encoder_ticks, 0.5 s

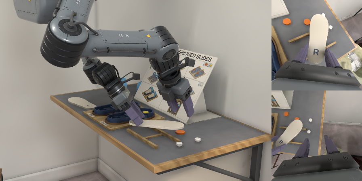R joints -55 41 37 133 -55 -28 -118, 277 -407 967, 48 12 -87, 26 -97 1, 52. L joints 34 3 -109 97 19 -71 -120, 250 -194 875, 49 -39 -78, -60 -80 2, 57. Torso joints 541. Base. Camera -494 -1353 1361, 51 82 -26, 85 -53 1
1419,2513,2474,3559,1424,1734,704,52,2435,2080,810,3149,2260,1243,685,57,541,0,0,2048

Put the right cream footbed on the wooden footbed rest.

1418,2513,2475,3560,1424,1734,704,52,2485,2000,628,3105,2456,1168,743,46,540,0,0,2048
